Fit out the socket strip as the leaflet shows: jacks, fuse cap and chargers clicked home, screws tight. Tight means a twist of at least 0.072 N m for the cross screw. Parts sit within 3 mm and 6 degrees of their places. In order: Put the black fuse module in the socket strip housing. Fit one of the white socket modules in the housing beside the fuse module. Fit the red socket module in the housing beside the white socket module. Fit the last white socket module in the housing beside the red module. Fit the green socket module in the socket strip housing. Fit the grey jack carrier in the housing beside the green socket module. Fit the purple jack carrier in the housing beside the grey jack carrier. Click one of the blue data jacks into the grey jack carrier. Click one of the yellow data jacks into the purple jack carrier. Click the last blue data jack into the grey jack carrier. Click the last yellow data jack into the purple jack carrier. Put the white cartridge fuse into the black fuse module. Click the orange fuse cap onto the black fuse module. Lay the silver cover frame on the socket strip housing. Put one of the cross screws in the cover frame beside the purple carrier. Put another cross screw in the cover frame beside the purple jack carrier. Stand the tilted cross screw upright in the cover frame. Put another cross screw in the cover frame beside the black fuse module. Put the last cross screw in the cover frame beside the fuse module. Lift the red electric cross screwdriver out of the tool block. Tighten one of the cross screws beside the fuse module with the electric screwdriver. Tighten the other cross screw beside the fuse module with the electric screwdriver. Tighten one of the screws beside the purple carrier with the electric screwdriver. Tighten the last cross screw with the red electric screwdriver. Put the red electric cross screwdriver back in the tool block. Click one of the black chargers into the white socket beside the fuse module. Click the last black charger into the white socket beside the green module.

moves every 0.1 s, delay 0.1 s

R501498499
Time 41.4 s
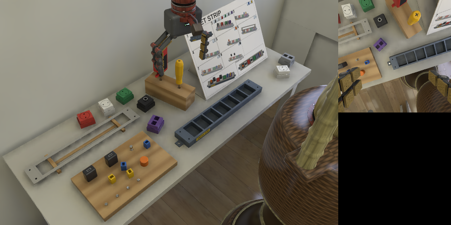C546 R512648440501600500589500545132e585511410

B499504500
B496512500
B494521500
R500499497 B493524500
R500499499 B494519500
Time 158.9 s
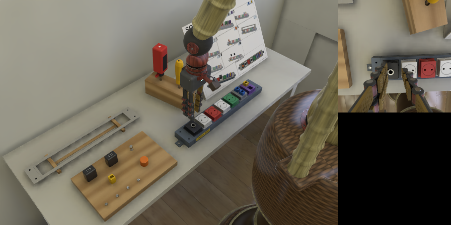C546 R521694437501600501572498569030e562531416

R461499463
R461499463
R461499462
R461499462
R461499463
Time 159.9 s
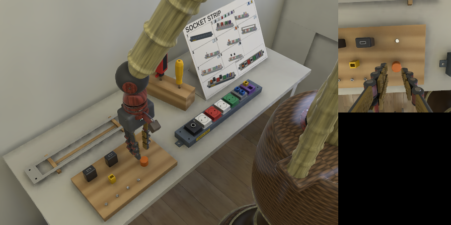C546 R476695395501600500573499569030e538541392

R464502464
R467503468
R476506477
R485506485
R495503493
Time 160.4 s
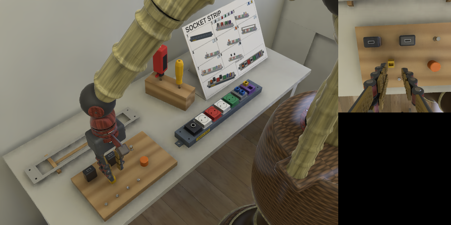C546 R461698381501600500573499569030e530550384

hold
hold
hold
R500508501500500501500
R500516502
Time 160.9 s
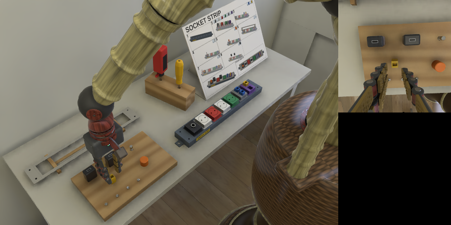C546 R460699380500600500573500569030e529551384

R501520502
R501516500
R502509500
hold
hold
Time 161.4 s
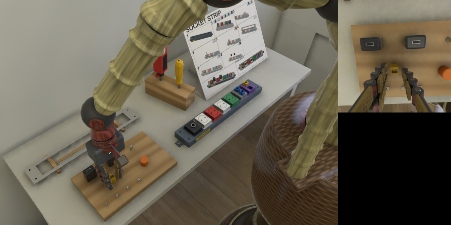C546 R460707381500600500573500569030e526556384

hold
hold
hold
R501498499501500500478
R501498499
hold
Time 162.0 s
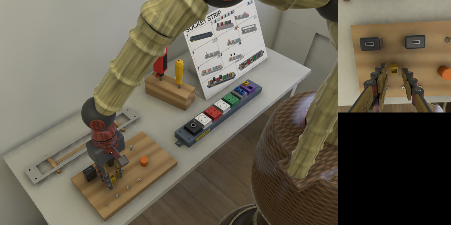C546 R460707381500600500573500569030e526556384

hold
hold
hold
hold
hold
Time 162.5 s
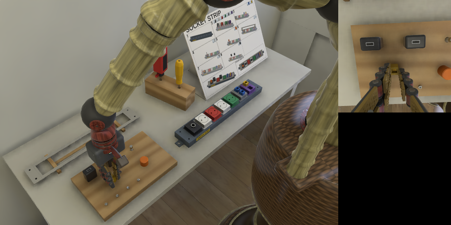C546 R460707381500600500573500569015e526556384

hold
hold
R503492501
R505481503
R514473511
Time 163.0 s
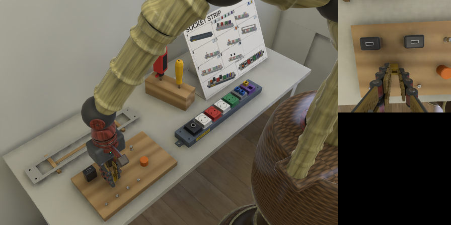C546 R461704382500600500573500569015e528553384

R527472521
R537478529
R542484534
R544491535
R544495535
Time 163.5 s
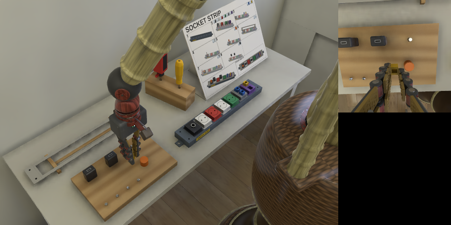C546 R477694395499600500573501569015e538541391

R544497535
R544497535
R545498535
R545499536
R545499536
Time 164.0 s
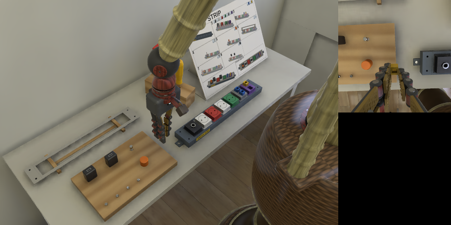C546 R500693414499600499573501569015e551534401

R544499536
R544499536
R545499536
R545498536
R545499536
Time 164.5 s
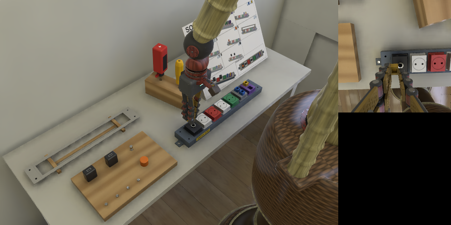C546 R526693435499600499573501569015e565529415

R545499536
R545499536
R545499536
R545499536
R545499536502501499500
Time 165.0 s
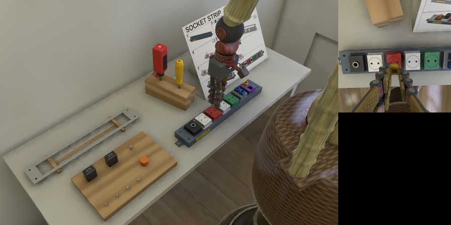C546 R547693453499600499573502569015e575528424

R545499536
R545500536
R545501537
R544503536501500498500
R543506534
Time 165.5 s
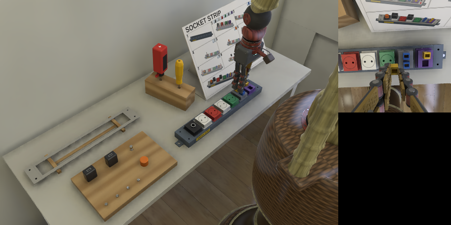C546 R573694474498600500573501568015e590529437

R536509529
R526512520
R515510512
hold
hold
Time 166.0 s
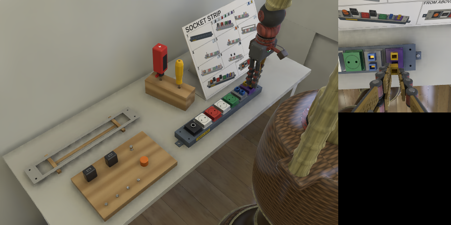C546 R584699483499600500573500568015e596533445

R500499499
hold
R500500500
R500502500
R500504499499499500500
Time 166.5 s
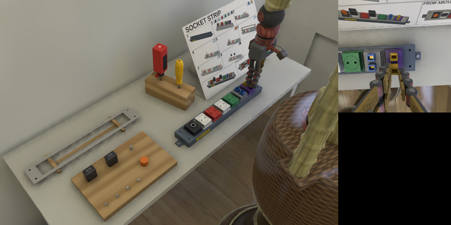C546 R584700483500600501573500568015e595533446

R501504499
R501503499
R501503499
R501503499
R501504499
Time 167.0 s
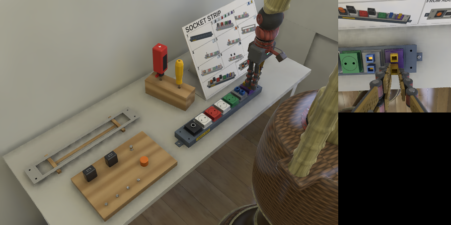C546 R584702483500600500573500569015e595535448

R501504499
R501504499
R501504499
R501504499
R501504499
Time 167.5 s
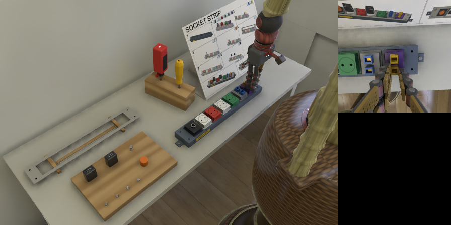C546 R584705483500600500573500569015e594537450

R501506499
R501507499
R501508499
R501509499
hold
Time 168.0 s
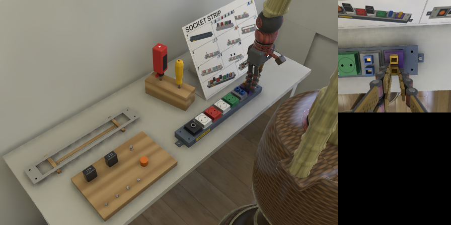C546 R584705483500600500573500569015e594538450

R501508499
R501505499
R501503499
R501500499
R501499498
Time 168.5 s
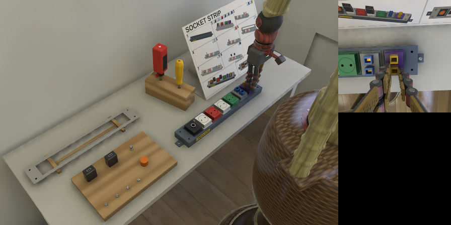C546 R584705483500600500573500569015e594538450

hold
hold
R501499499500500500513
hold
hold
hold
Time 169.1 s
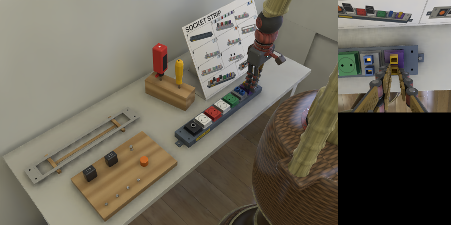C546 R584705483500600500573500569020e594538450

hold
hold
R500494499
R499484499
R490479496
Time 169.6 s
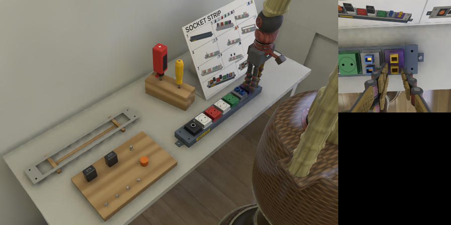C546 R583702483500600500573500569028e595536448

R475482490500499500500
R461489484
R452493481500498500500
R449496479500497500500
R449498478499495501500
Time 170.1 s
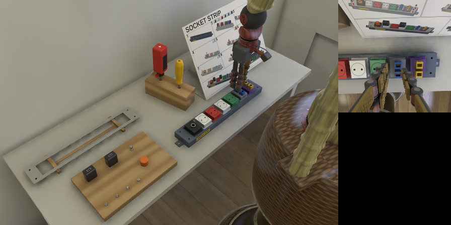C546 R563697475501600501571499571028e583532439

R451499476499493502500
R452499473499491502500
R453499471499489501500
R453499470499487501500
R453499469499486501500
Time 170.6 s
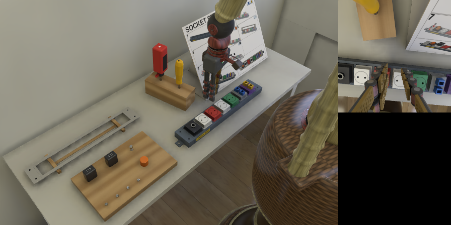C546 R539697463501600500559499581028e571533432

R454499468499485501500
R455499468499485501500
R455498468499484502500
R455498468499483502500
R456499467499483501500
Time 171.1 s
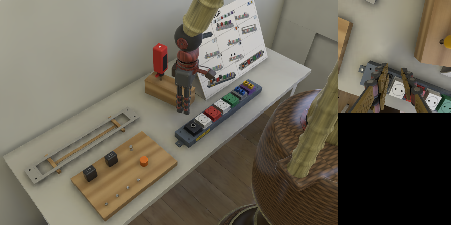C546 R514697446501600501534499594028e558535422

R456499467499483501500
R456499467499483501500
R456500467499483501500
R456500467499483501500
R456501467500483501500
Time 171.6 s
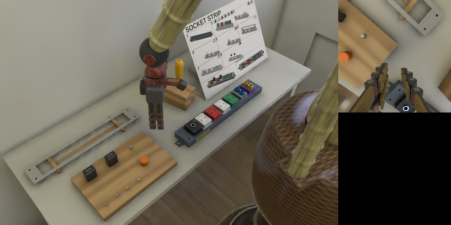C546 R488697426501600500500500600028e543541409

R458502468500483501500
R465504473499486501500
R475506481499490501500
R486505489499494501500
R495502496
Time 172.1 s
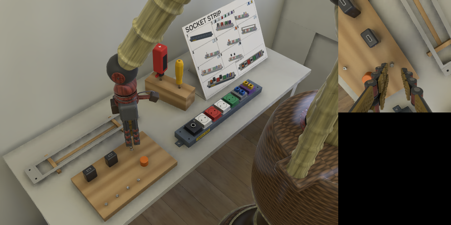C546 R472700414501600501478500598028e534547403

R500499499
hold
hold
R502507498500500501496
R502516497
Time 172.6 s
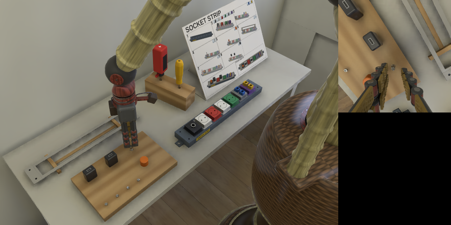C546 R471702414500600500477500597028e533549402

R502519498500500501500
R501515499
R502508500
R502502499
hold
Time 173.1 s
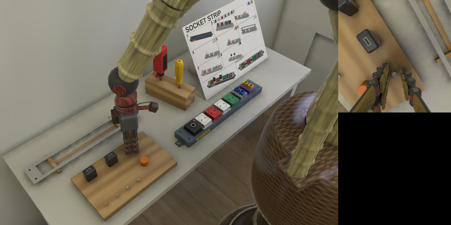C546 R471709413499600500477500597024e530553403

hold
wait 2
R502498500500500500476
hold
R501498500
hold
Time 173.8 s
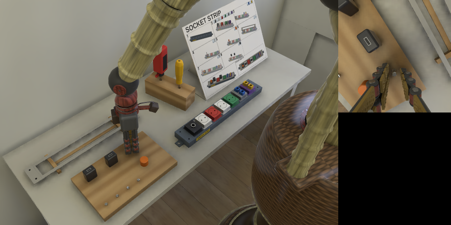C546 R471709413499600500477500597023e530553403

hold
hold
hold
hold
hold
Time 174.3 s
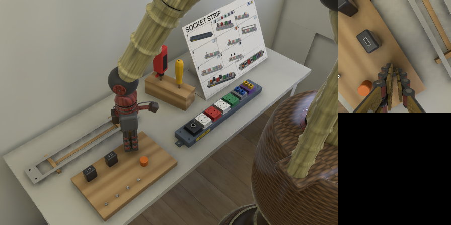C546 R471709413499600500477500597007e530553403

hold
R501494499
R501486499
R501477500
R502472500
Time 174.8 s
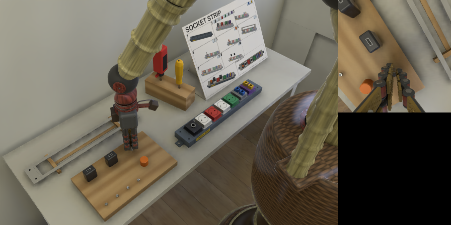C546 R471704413499600500477500597006e532550402

R506471502500499500500
R514473505500496500500
R527479509500492499500
R541485515500489499500
R550491519500486499500
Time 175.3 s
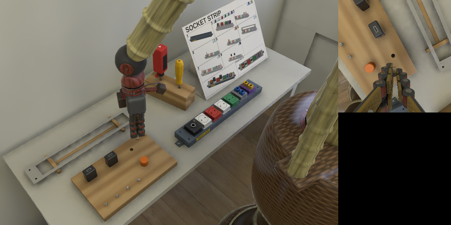C546 R479693416499600500469500595006e540541403

R553495520501485499500
R553497520501485499500
R552499519501485499500
R551500519501485499500
R551503519501486499500
